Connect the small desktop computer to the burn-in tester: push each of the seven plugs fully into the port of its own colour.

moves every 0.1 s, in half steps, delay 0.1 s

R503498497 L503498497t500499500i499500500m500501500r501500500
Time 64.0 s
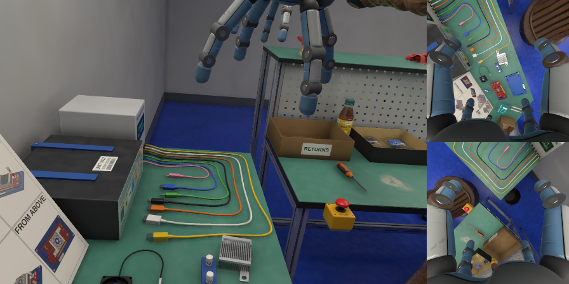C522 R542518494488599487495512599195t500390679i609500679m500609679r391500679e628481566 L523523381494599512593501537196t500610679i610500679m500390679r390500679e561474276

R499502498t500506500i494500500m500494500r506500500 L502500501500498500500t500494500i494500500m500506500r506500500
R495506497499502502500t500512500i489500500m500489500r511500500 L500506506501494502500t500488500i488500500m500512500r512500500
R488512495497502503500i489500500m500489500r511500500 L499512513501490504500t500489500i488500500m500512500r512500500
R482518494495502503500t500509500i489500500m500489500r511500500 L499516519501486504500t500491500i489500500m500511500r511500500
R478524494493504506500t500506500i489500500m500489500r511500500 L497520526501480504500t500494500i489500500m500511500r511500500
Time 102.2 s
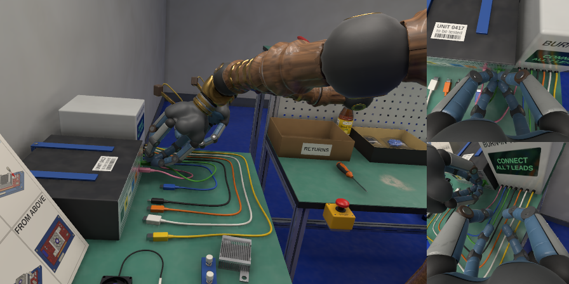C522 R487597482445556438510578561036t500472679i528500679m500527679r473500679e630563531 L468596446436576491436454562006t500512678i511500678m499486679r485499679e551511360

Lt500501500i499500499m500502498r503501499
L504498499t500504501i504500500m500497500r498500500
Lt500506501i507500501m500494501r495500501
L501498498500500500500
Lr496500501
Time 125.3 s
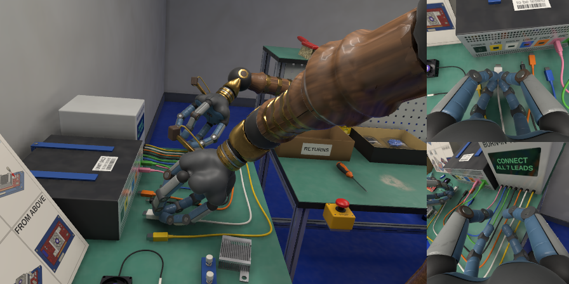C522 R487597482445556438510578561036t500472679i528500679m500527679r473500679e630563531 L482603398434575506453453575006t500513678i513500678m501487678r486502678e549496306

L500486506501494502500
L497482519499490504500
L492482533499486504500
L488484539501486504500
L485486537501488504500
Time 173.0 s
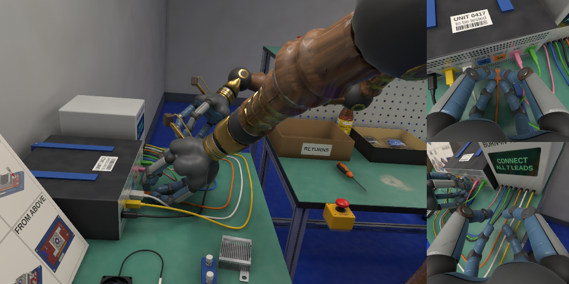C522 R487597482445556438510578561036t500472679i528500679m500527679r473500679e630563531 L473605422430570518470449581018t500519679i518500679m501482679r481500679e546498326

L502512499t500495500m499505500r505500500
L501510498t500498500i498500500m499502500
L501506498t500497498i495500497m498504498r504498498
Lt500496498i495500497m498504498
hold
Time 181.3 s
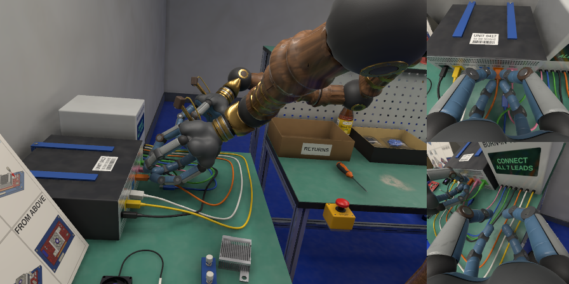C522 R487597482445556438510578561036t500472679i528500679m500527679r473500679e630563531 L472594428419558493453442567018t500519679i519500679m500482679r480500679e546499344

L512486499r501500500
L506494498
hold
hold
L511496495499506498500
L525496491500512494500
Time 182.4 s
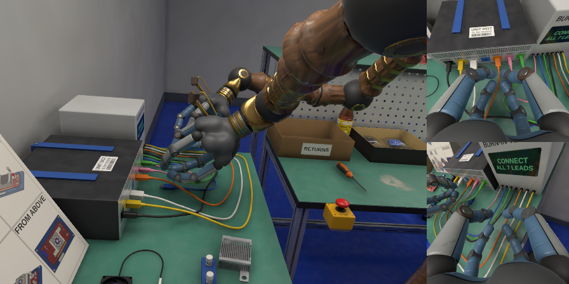C522 R487597482445556438510578561036t500472679i528500679m500527679r473500679e630563531 L485591425425565509462447576018t500519679i519500679m500481679r481500679e545491328

L533498491500518492500
L521498494498512494500
L509498495499506496500
hold
hold
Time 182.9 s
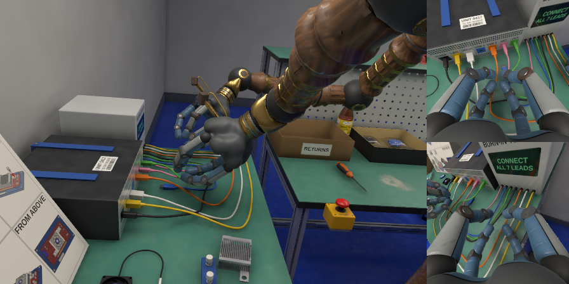C522 R487597482445556438510578561036t500472679i528500679m500527679r473500679e630563531 L491591424430569517469449580018t500519679i519500679m500481679r481500679e545487324

hold
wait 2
L501500498497502503500
L501500498491504506500
L499502498486506508500
L499504496484508510500
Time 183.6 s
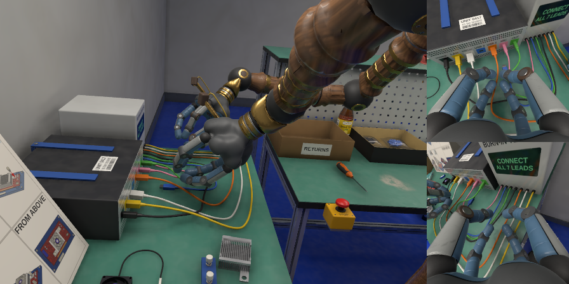C522 R487597482445556438510578561036t500472679i528500679m500527679r473500679e630563531 L490592424428568515472452583018t500519679i519500679m500481679r481500679e545487327

L499504496483508513500
L499506496483508513500
L501510498483508513500
L502516499485506512500
L501520504486504510500
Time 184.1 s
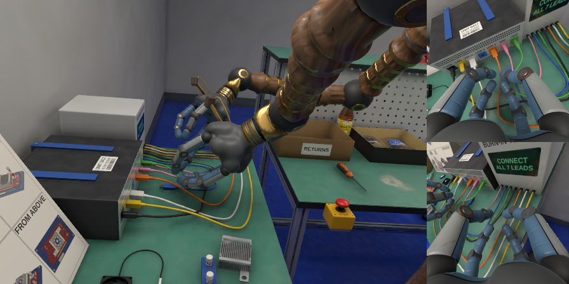C522 R487597482445556438510578561036t500472679i528500679m500527679r473500679e630563531 L490594424422562511484464592018t500519679i519500679m500481679r481500679e544487334

L498520509488500509500
L496512518493492506500e504518553
L492502525498484501500
L493496527502480499500
L496496524506478498500
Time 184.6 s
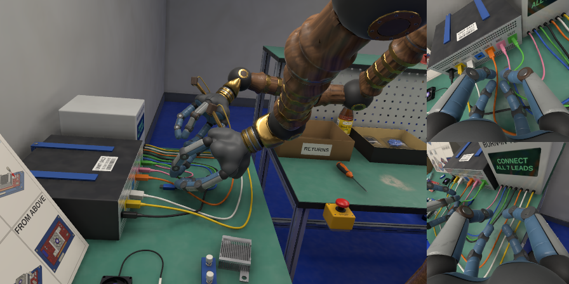C522 R487597482445556438510578561036t500472679i528500679m500527679r473500679e630563531 L487598428419559501479470593018t500519679i519500679m500481679r481499679e545492347

L497498519508478498500
L496498516508480500500r500502500
L497502513510480497500
L497502513512482497500
L498504509515486496500r500501499
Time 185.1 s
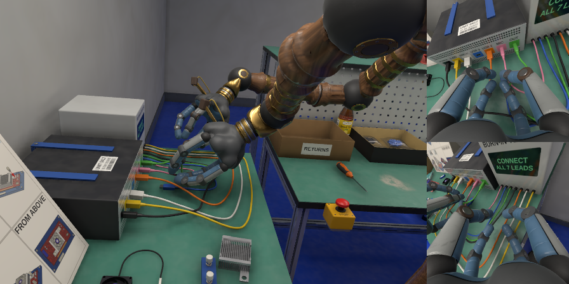C522 R487597482445556438510578561036t500472679i528500679m500527679r473500679e630563531 L486598433421561489460464584018t500519679i519500679m500481679r481500679e547498354

L499506504517488493500
L501508502519490493500
L501508502519492495500r500501500
L501512498517494495500
L503512497515496494500r499501501
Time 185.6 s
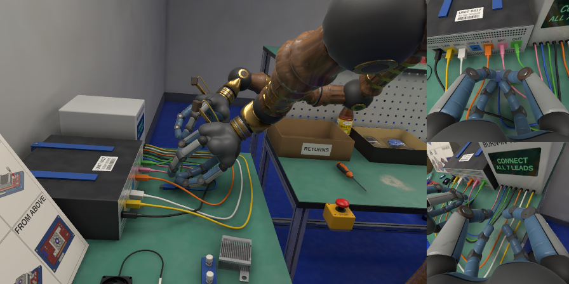C522 R487597482445556438510578561036t500472679i528500679m500527679r473500679e630563531 L485601434426567492450453573018t500519679i519500679m500481679r482500678e547502349

L503510497511498495500
L503508497508500498500
Lr499501501
L501500498502500499500
hold
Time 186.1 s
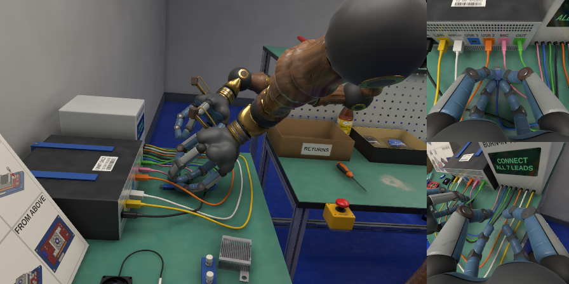C522 R487597482445556438510578561036t500472679i528500679m500527679r473500679e630563531 L486604434428569496447449568018t500519679i519500679m500481679r482501679e547504346

Lr499500501
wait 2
L501498498500502494500
L501498498502502485500r499500500
L499500496502502483500
L499500496500500484500
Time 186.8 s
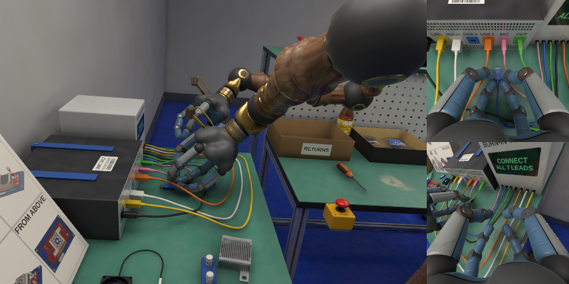C522 R487597482445556438510578561036t500472679i528500679m500527679r473500679e630563531 L485604434433574497444453568018t500519679i519500679m500481679r481500679e547503344

L499498498
L500500500
L502504499
L503506497t500497500i498500500m500503500r503500500
L503508497t500495500i496500500m500505500r505500500
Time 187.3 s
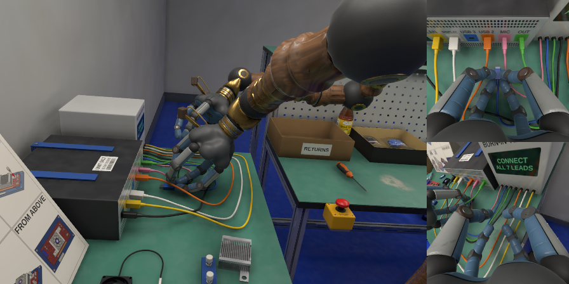C522 R487597482445556438510578561036t500472679i528500679m500527679r473500679e630563531 L485605434438578497442456568018t500519679i519500679m500481679r481500679e547503344

L501512498t500495500i495500500m500506500r505500500
Lt500496500i495500500r504499500
Lt500498499i497500499m498503499r503499499
Lt500496498i495500498m498504498r504498498
Li495500497m498505498r505498498
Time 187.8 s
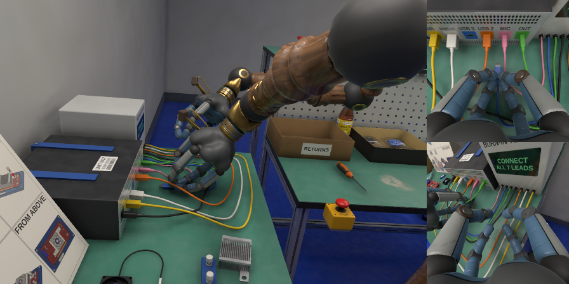C522 R488597482445556438510578561036t500472679i528500679m500527679r473500679e630563531 L486607434438578497442456568005t500512678i513500679m502488678r488502678e547504344

L499504498500500500500r504498498
hold
L499502496
L499500496
hold
L499498498
L499496498
L499496498
L501494498
L501494498
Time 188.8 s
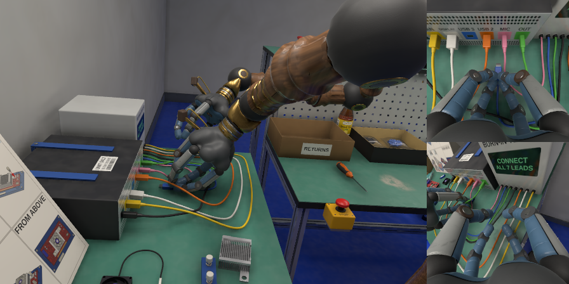C522 R487597482445556438510578561036t500472679i528500679m500527679r473500679e630563531 L485606434438578497442456569005t500512678i513501678m501488679r487501678e547503344

L501494498
L501492498t500500501i499500501m498500500r501498501
L501492498
L504494499
L504496499r502499499
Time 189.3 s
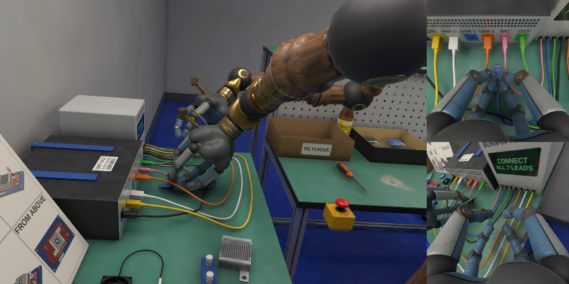C522 R487597482445556438510578561036t500472679i528500679m500527679r473500679e630563531 L485605433438578497442456569006t500512679i513500680m500487679r487500680e547503344

Lr501500499
hold
L502496499501500504500t500506499i505500499m500495499r495501499
L500496500501500510500t500508499i506500499m500494499r494500499
L502496499500500515500t500509499
L504498499500500515500t500507500r495501500
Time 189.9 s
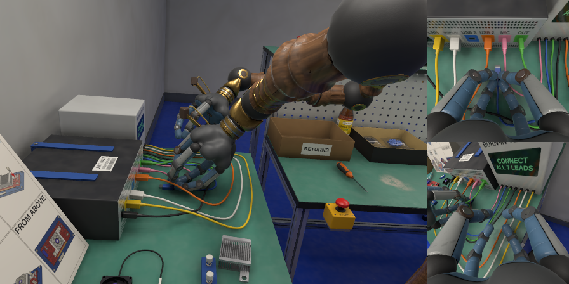C522 R487597482445556438510578561036t500472679i528500679m500527679r473500679e630563531 L485604434434575497444453568014t500517678i517500678m500484678r484500678e547503344

L504498499499500513500r496501501
L504500499500500508500
Lt500501501r497500501
L502498499501500502500t500498501
Lt500497500r498500501
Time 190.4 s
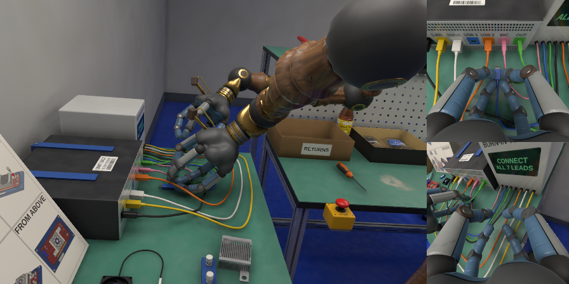C522 R487597482445556438510578561036t500472679i528500679m500527679r473500679e630563531 L485604434428570497448449568022t500522678i519500679m500481678r480500678e547504345

Lt500497500
Lt500498500r499500501
L503500497
L501500496r500500501
L501502496
L501504498t500499500i499500500
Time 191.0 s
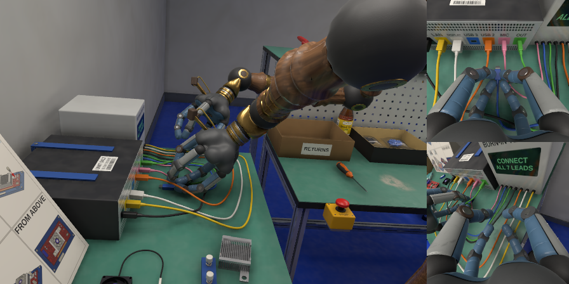C522 R487597482445556438510578561036t500472679i528500679m500527679r473500679e630563531 L485605433428570497448449569018t500519679i519500679m500481678r480500679e547505345

L501508498t500495500i495500500m500504500r506500500
L501512498
L499512496t500495500i495500500m500504500r505499500
Lt500499500i498500500r501498500
L497506495t500497498i495500497m498503498r505498497
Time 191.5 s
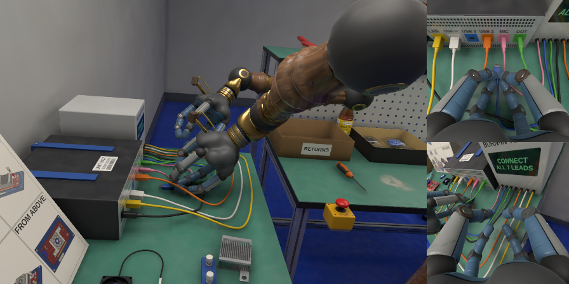C522 R488597482445556438510578561036t500472679i528500679m500527679r473500679e630563531 L486606434428570498448449568008t500514679i514500679m502486678r487502679e547506345

Lt500497498m498503498
Lm498503499
Li497499499
hold
L496502493
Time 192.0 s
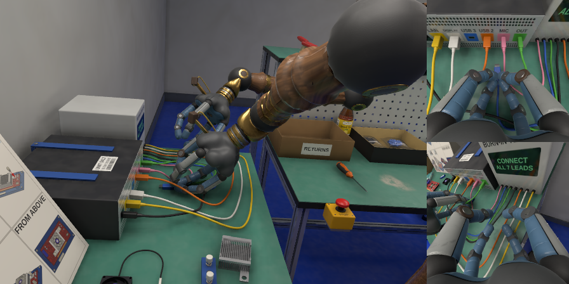C522 R488597482445556438510578561036t500472679i528500679m500527679r473500679e630563531 L486606434429570498448449568006t500513678i512501678m501488678r487502678e547506345

L497500495
L497498495
L497498495
L497496495
hold
L498496494
L501494496
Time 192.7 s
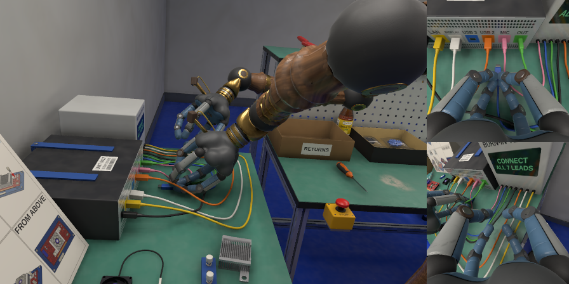C522 R487597482445556438510578561036t500472679i528500679m500527679r473500679e630563531 L485606433428570497448449568006t500512678i512500678m500487678r487501678e547505345

L501492498t500500501i500500501m500500501r501499501
Lt500499500i497500499m500503499r502499499
Lt500498499r503500498
Lt500499500i499500500m500501500r501500500
hold
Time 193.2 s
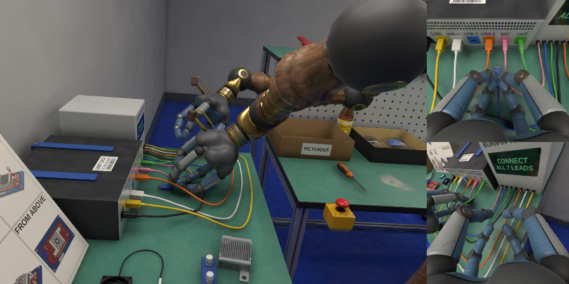C522 R487597482445556438510578561036t500472679i528500679m500527679r473500679e630563531 L485605433428570497448449568005t500512678i512500679m500487679r487500678e547505345

hold
L501496498t500503500i503500500m500497500r497500500
L499492498500498500500i502500500m500498500
L499492498t500506500i506500500m500495500r493500500
L500494500500498500500t500503500i502500500m500498500r496500500
L498494499500498500500t500506500i507500500m500494500r491500500
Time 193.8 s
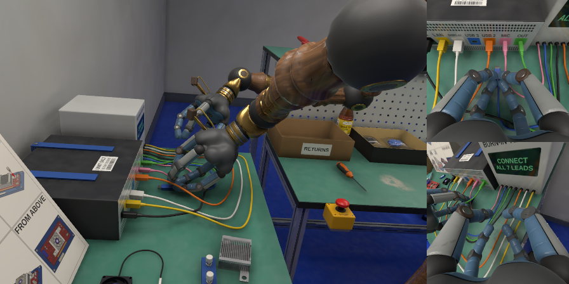C522 R487597482445556438510578561036t500472679i528500679m500527679r473500679e630563531 L485604433428570497447449568011t500515679i515500679m500485679r485500679e547505345

L498494499499498498500t500502500i503500500m500497500r494500501
L498494499499498498500t500508500i508500500m500492500r489501500
L498494499500498500500t500504500i503500500m500497500r493501501
L496496499500498500500t500508500i507500500m500493500r489501500
L496496499500498500500t500504500i504500500m500496500r493501501
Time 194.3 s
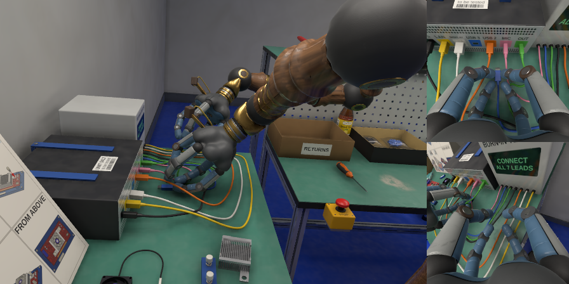C522 R487597482445556438510578561036t500472679i528500679m500527679r473500679e630563531 L484603433429570495445450567026t500523678i522500678m500478679r475499678e547504345

L493496498t500507501i509500501m500494500r491501501
L491496498t500506501i508500501
L491498498t500506501i509501501r495502501
L491498498t500504501i508502502
L491498498r499502501
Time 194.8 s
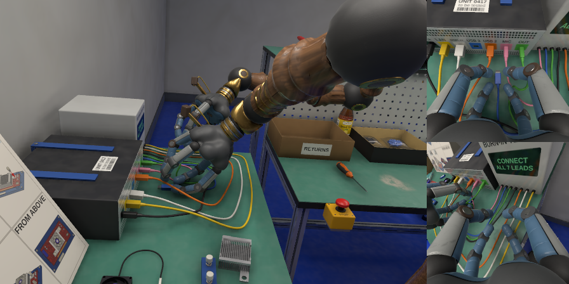C522 R488597482445556438510578561036t500472679i528500679m500527679r473500679e630563531 L482603433430571494445450567040t500531679i528497677m500471679r466499679e547504346

L491498498i506504503r500502501
Lr502502500
Li505505501m500501499r500502499
Lt500497499i498504499m500505498r505501498
Li497504499
Lt500497499
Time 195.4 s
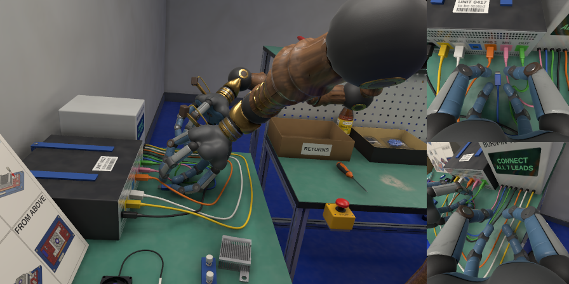C522 R488597482445556438510578561036t500472679i528500679m500527679r473500679e630563531 L481603433430571494444450567037t500530678i527497677m500473678r468500678e547504346

hold
hold
L497500497501500498500
L497502497501500496500t500496498i498501499m500505498r505501498
L497502495501500496500t500494498i495501499m500508497r508501497
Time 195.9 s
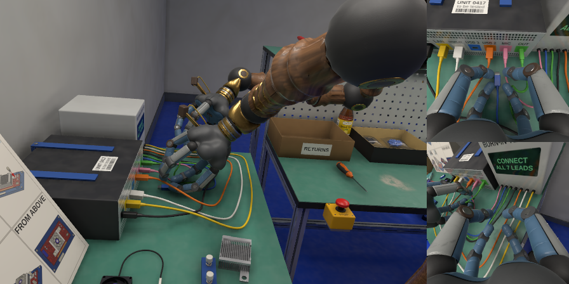C522 R488597482445556438510578561036t500472679i528500679m500527679r473500679e630563531 L480603433430572495444451566032t500528678i524499676m500476677r471499677e547504346

L495504497i495501499r508501497
L497508497499500498500t500495498i497501499m500505498
L501510496t500496499i498501500m500503499r504501499
Lt500496498i498501499m500502499r503500499
hold
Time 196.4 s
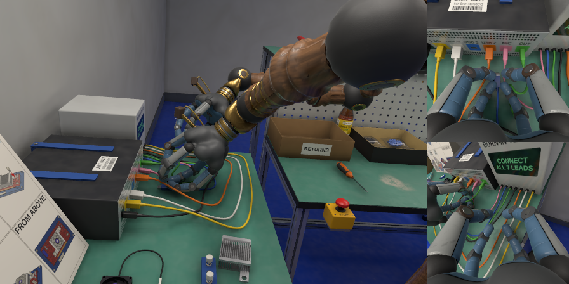C522 R488597482445556438510578561036t500472679i528500679m500527679r473500679e630563531 L480604433431573495443451567021t500525677i518500674m501484674r480500674e547505346

Lt500495498m499501500
Li499500500
L501498498500500500500
hold
Li499500500m500501500r501500500
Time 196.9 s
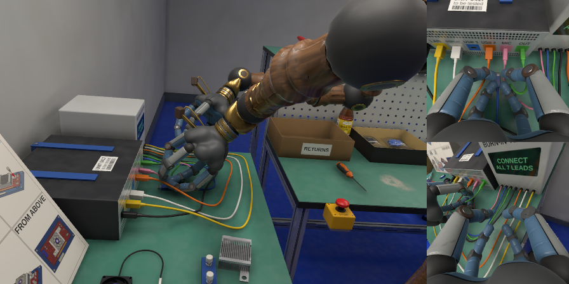C522 R487597482445556438510578561036t500472679i528500679m500527679r473500679e630563531 L480604433431572495444451567018t500523676i517500674m500485674r481499674e547505346

Lt500496499r501501500
hold
Li499500500m500501500r501501500
Lt500495498m500501500r502500500
Lt500504502i507500505m500493505r494500505
Li505500505m500494505r495500505
Li503500504r497500504
Lt500502501i503500502m499494503r499500502
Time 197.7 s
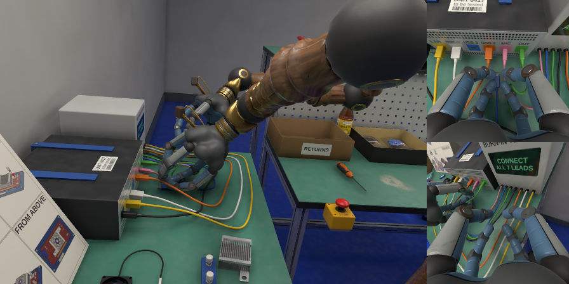C522 R488597482445556438510578561036t500472679i528500679m500527679r473500679e630563531 L480604433431572495444451567021t500525678i520500678m501484676r479500678e547504346

Lt500497499i498500499m499500500r502500499
Lt500494498i494500496m499504498r506500496
L501502498
L503498497499500498500t500499499i501500499m499497500r499500499
L505496497t500504501i510500503m499489503r491500503
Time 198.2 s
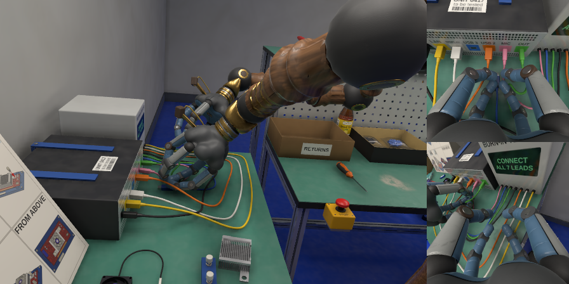C522 R487597482445556438510578561036t500472679i528500679m500527679r473500679e630563531 L480604433432573495444451567017t500523678i515500675m500487675r484499675e547504346

L509496495499500498500t500505501i513500504m500486504r488501504
L514494496t500505501m500489503r489501504
L518490497500502500500t500503501i507500502m500491502r491501503
L522486498501502502500t500499500i501499501m499500500r499500501
L526480495501504502500t500496499i496499499m500506498r505500498
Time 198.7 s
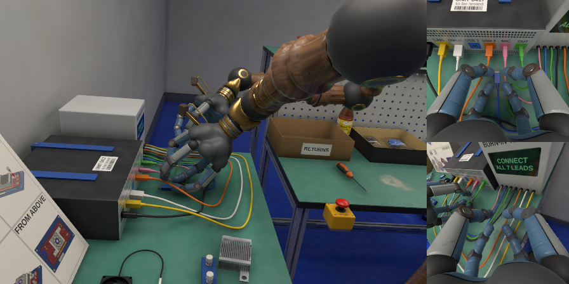C522 R487597482445556438510578561036t500472679i528500679m500527679r473500679e630563531 L483602433432573496445452568037t500528679i527500679m500472679r472500679e547503344

L527476493499506502500t500498500i499500500m500501500r502500500
L524472487499512504500t500496500i496500500m500504500r504500500
L521474484501518504500t500496501i497500501m500502501r503500501
L515478477501520504500i496500500r504500500
L512482474501522504500t500495500i495500500m500504500r505500500
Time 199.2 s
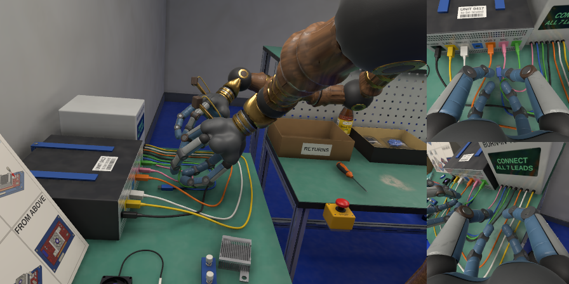C522 R487597482445556438510578561036t500472679i528500679m500527679r473500679e630563531 L489595430429570505456450574025t500522679i523500679m500478679r478500679e545497334

L510488475501522504500t500497498i496500498m500504498r504500498
L508492477501520504500t500498500i499500500m500501500r501500500
L506494482501518502500t500499499i498500499m500501499r502500499
L503496487500514500500t500498499i497500499m500503499r503500499e501488479
L502498493500508500500t500500501i500500501m500500501r500500501e500490492
